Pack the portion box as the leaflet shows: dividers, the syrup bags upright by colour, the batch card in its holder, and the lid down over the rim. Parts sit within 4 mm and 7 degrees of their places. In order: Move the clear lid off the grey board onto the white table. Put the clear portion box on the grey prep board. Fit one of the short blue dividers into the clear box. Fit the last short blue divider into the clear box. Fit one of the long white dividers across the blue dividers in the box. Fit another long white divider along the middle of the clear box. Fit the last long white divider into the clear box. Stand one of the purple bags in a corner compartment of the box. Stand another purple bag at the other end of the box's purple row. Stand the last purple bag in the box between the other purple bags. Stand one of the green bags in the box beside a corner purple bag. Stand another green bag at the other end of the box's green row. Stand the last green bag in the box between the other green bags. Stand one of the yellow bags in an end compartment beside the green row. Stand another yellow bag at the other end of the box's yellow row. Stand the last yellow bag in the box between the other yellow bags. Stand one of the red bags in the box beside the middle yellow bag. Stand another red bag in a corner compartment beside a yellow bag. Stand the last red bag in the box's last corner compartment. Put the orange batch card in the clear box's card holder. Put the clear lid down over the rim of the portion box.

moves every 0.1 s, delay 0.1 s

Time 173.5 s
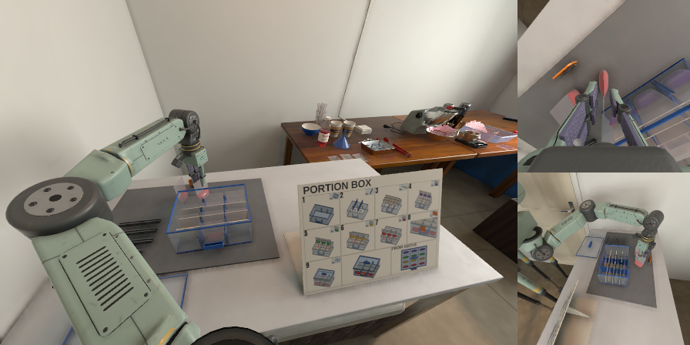C537 R440610384500600500587500451019e423555295

hold
hold
hold
hold
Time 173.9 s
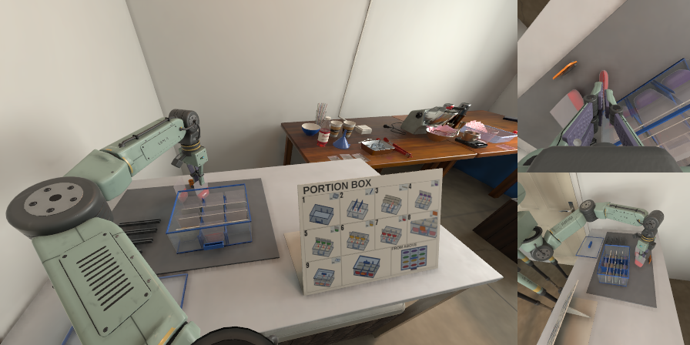C537 R440610384500600500587500451002e423555295

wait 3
R500493500
R500483500500502500500
R500470500500506500500
R500459500500510500500e508483501
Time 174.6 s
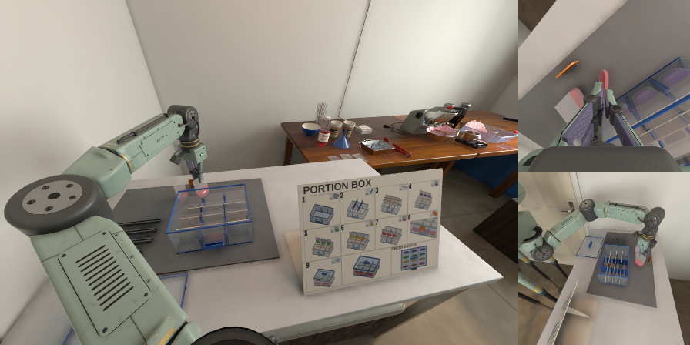C537 R440605384500600500586500449002e423553295

R501451499500513500500e511478502
R504448496500515500500e512478501
R510451489500517500500e508479495
R518458479500518500500
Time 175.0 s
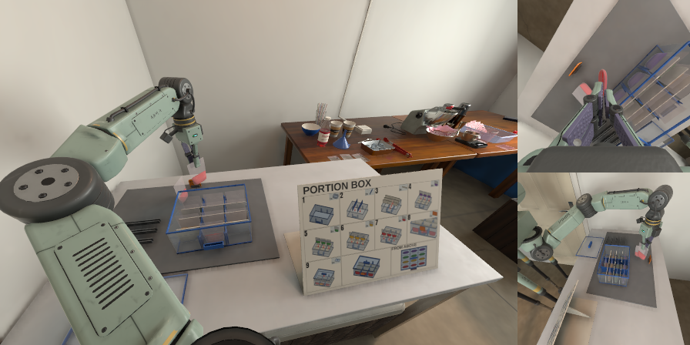C537 R441585383500600501574500433002e427545295

R526473469500517501500
R533486462499517500500e490490475
R535495459499516500500e489492475
R536499458499515500500e489495476
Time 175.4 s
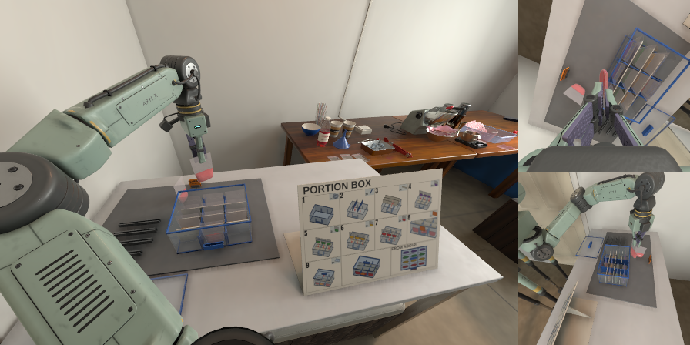C537 R453575369500600501555501417002e426539288

R536501458499514499500e490498479
R536501458499514499500e492499482
R536501458499514499500e494499485
R536501458499514499500e495499488
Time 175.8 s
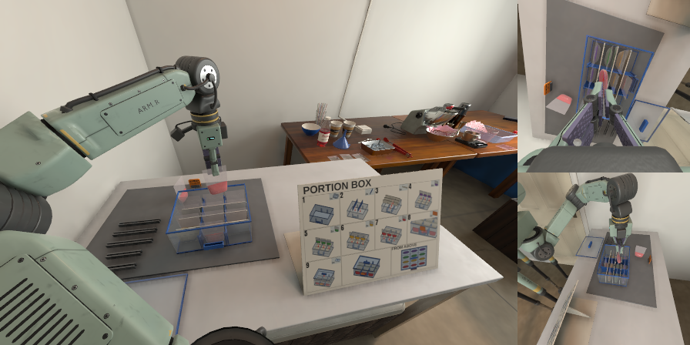C537 R468574351499600501536501407002e421537278

R533504462499513499500e496501492
R529507467499512499500e497502495
R519512478499507499500
R508514490
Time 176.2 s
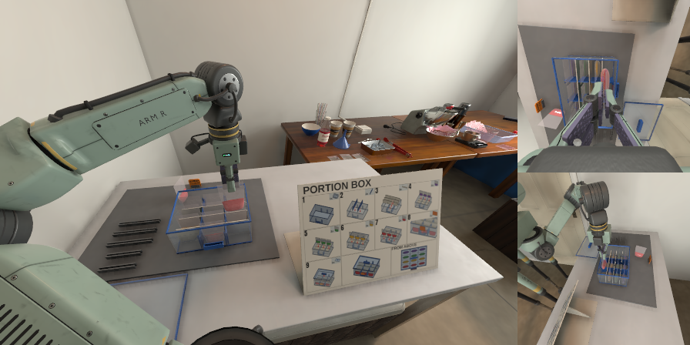C537 R481576336500600501518501402002e420537274

R502510497
R501505499499500500500
R501501500
hold
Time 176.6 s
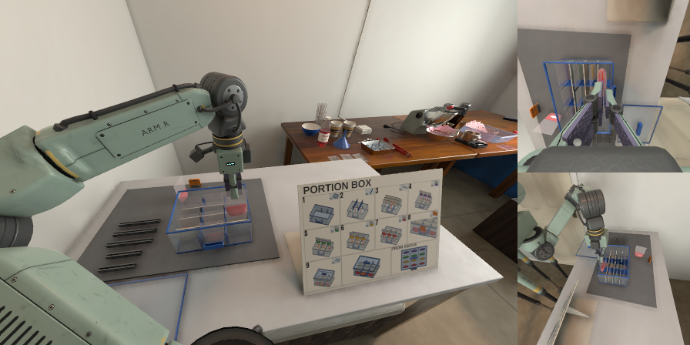C537 R483580335500600501518501402002e419538273

hold
hold
hold
hold
